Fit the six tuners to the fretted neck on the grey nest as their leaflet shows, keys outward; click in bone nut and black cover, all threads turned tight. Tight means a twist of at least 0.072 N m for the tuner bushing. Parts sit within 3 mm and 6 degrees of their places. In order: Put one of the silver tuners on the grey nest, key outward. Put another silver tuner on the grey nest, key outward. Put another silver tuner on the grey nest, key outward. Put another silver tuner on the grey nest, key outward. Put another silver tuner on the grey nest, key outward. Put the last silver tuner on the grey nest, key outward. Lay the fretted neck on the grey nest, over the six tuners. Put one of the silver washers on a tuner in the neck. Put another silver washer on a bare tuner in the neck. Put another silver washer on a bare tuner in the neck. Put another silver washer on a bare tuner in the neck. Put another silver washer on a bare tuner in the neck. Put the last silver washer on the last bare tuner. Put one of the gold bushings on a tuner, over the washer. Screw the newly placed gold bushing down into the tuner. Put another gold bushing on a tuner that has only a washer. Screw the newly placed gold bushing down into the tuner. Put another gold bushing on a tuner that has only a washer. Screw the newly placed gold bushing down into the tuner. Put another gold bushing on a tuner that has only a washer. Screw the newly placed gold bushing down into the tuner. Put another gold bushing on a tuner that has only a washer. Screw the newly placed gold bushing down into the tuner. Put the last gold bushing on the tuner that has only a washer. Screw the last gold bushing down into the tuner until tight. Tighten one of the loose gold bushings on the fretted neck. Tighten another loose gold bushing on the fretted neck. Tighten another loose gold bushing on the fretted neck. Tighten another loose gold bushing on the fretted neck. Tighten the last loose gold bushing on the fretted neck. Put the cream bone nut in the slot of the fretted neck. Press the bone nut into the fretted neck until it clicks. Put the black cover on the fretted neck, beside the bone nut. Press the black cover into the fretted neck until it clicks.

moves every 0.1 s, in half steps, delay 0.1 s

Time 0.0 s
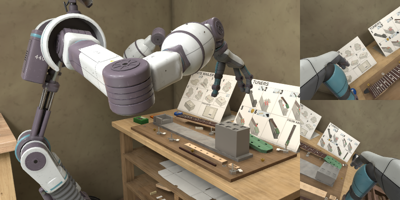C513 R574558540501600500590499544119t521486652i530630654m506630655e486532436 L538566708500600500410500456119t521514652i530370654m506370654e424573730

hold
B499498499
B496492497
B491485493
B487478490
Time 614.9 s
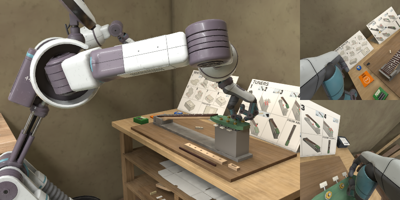C513 R594596563500600501592500462000t521544634i530570636m509556578e539510466 L478553721500600500407500464042t522484647i521399648m509445593e343529716

R499502494500504500500i501502500
Rt500498500i500502500
R500500498500504500500t501498500i499503500m500499503
Rt502495500i498506500m500500507
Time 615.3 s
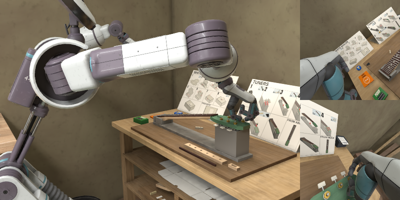C513 R594597562500600501591500459001t521543634i531572637m509556579e539511466 L478552720500600500407500464042t522484647i521399648m509445593e343529716

Rt502497499i497505499m500500507
Rm500500508
Rt501500500i498501499m500500507
Ri498500499m500499506
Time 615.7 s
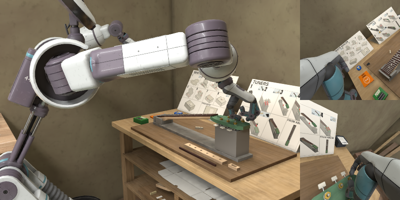C513 R594596562500600501591501458006t523539633i528577636m509555588e539511466 L478553721500600500407500464042t522484647i521399648m509445593e343529716

Ri499500500
R500500500500494500500i499500500e496490496
R502500500500460500500e485496465
R502500500500424500500
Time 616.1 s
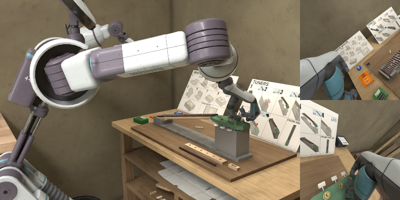C513 R594597562500600500593501463006t524539633i526577635m509554593e539510466 L478553721500600500407500464042t522484647i521399648m509445593e343529716

R502500496502406500500e464514414
R502500496502404502500
R504498498504412500500e467504439
R504500502504422500500e474498455
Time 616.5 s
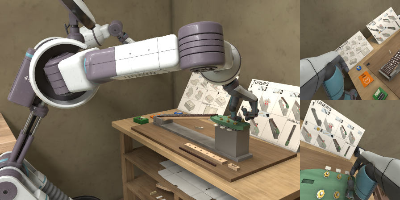C513 R594597562499600499596501528006t524539633i526577635m509554593e533512451 L478552720500600500407500464042t522484647i521399648m509445593e342529716

R504500502504438500500
R502502500504466500500
Rt500503500i500497500
Rt500505500i500495500
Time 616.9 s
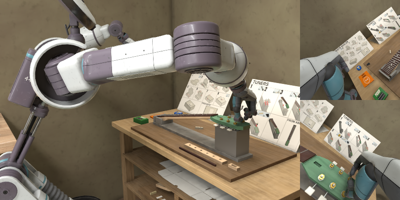C513 R595597562500600499580500560006t524539633i526577635m509554593e529512445 L478552721500600500407500464042t522484647i521399648m509445593e343530716

R500500500502504500500
Rt500504500i500495500e500492502
R500500502500504500500t500503500i500495500
Rt500499500i500498500
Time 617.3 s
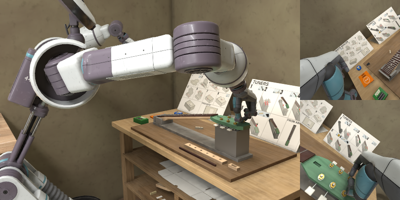C513 R595597562500600500581500558000t524544634i527571636m509554593e529512445 L478552721500600500407500464042t522484647i521399648m509445593e343529716

R500500500500504500500t501504496i501496497m500500499
Rt502510494i502491494m500500496
R498500500500508500500t503516491i503486491
R498500500500522500500m500500496
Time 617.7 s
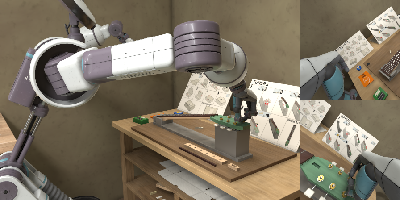C513 R595597562500600501583500556000t524543633i527571635m509554590e529511445 L478553721500600500407500464042t522484647i521399648m509445593e343529716

R498500500500534500500t503517492i503485492m500500496
R498498498500538500500m500500496
R498500500498538500500m500500496e510494519
R498500500498538500500
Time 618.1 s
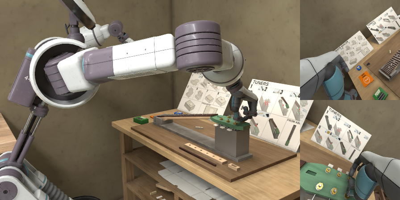C513 R595596562499600501594501535000t523544634i529571636m509554585e531511447 L478552721500600500407500464042t522484647i521399648m509445593e343529716

R498500500498540498500m500500496e514492527
R498502500498540498500
R498502500500538500500e515492534
R498502498500538500500t508517490i501484490m500501498
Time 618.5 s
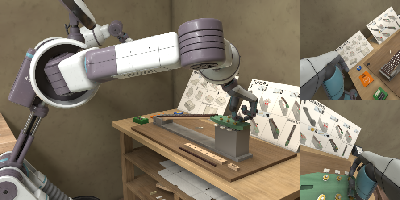C513 R594596562500600501600500508000t520544634i529571636m509554581e533510453 L478552721500600500407500464042t522484647i521399648m509445593e343529716

R498502498498540500500
R498502500498540500500e516488542
R498500502498538500500
R500500504498538500500
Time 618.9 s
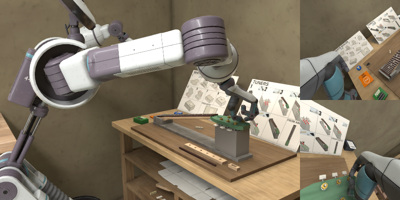C513 R594597561500600501598500480000t521544634i527570636m509555579e536508459 L478552720500600500407500464042t522484647i521399648m509445593e343529716

R500500504498532500500i503486492m500501499
R500500504498520500500
Rt505510495i501491495
R501500508498504502500t500502499i498498499m500499501
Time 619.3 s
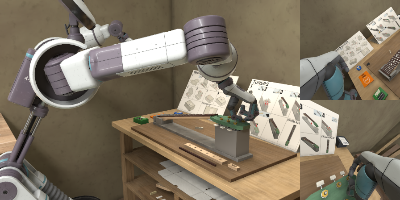C513 R594597561500600501592500461000t521544634i531570636m509556578e538508465 L478552720500600500407500464042t522484647i521399648m509445593e343529716

Rt499499500i498501500
R501500506500502500500i499501500
R500500502500502500500t500498500i499501500
R498498500500504500500t500498500i499501500
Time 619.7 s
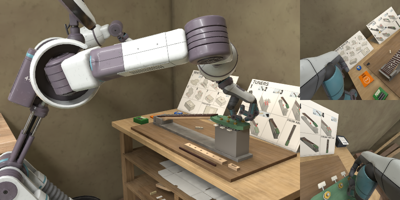C513 R594597562500600500591500459000t520544634i528571636m509555579e539508467 L478553721500600500407500464042t522484647i521399648m509445593e343529716

Rt500495500i499505499
R500500500t502496500i499506499m500499505
Ri499504500m500500507
Rt503500500m500500507
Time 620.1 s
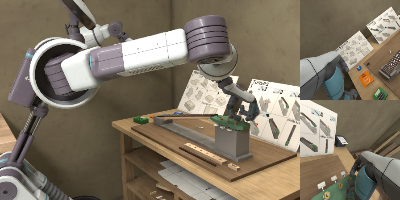C513 R594596562500600500591501458006t521539634i527577635m509554582e539508467 L478552721500600500407500464042t522484647i521399648m509445593e343529716

Rm500500508
R500500500500486500500
R502500500500448500500m499500504e480498450
R504500498502416500500
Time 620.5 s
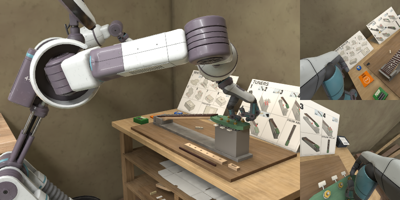C513 R594597562499600500594501466006t524540634i526577636m509554591e539508466 L478553721500600500407500464042t522484647i521399648m509445593e343529716

R504498498502404500500m500500501e462512410
R502500496502406500500
R504498500504416500500e469500443
R504500500504424500500
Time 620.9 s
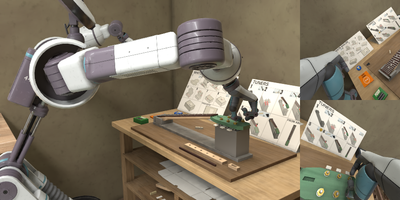C513 R594597562500600499595501532006t524540634i526577636m509554592e532510451 L478552720500600500407500464042t522484647i521399648m509445593e342529716

R504502500504446500500e484498474
R504502498504474500500i500499500
Rt500504500i501496500
R500502500502502500500t500505500i501494500
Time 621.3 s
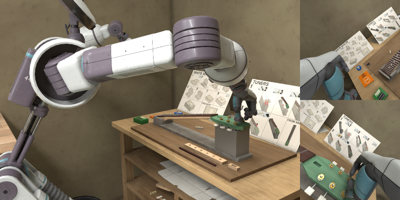C513 R595596562500600500580500560005t524540634i526577636m509554593e529509446 L478552721500600500407500464042t522484647i521399648m509445593e342529716

R500500500500504500500i501494500
R498500500500504500500t500499500i500494500
R500500500500504500500i500494500
Rt501502498i501497498
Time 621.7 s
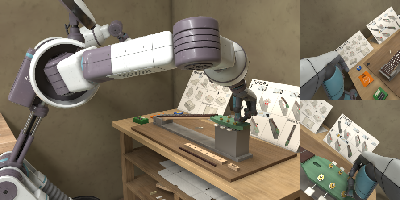C513 R595596562500600500581500558000t524543634i527570637m509554593e529509446 L478552721500600500407500464042t522484647i521399648m509445593e343529716

R498502500500504500500t501509496i502492494m500500497
Rt502515493i503487491m500499496
R498500500500512500500t502516493i503485491m500500496
R498502500500526500500t502516492i503484490m500500496
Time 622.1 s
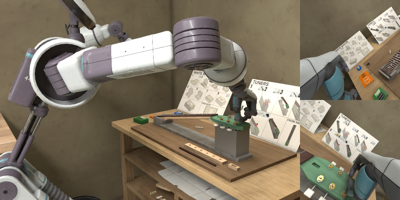C513 R595596562500600501583500556000t524543633i528570636m509554589e529509446 L478552721500600500407500464042t522484647i521399648m509445593e343529716

R498502500500534500500m500500496
R498502498500538500500m500500496e510494521
R498502498498540500500m500500496
R498502498498538500500
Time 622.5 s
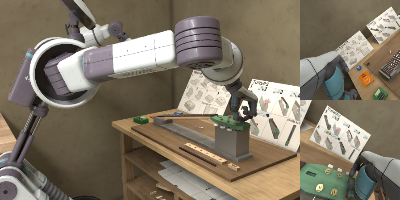C513 R595596562499600501594500534000t522543633i527571636m509554584e531509448 L478553721500600500407500464042t522484647i521399648m509445593e343529716

R498502498498538500500t505516492m500500496
R498502498500540500500e513488531
R498502498500540500500
R498502500498540500500m500502499
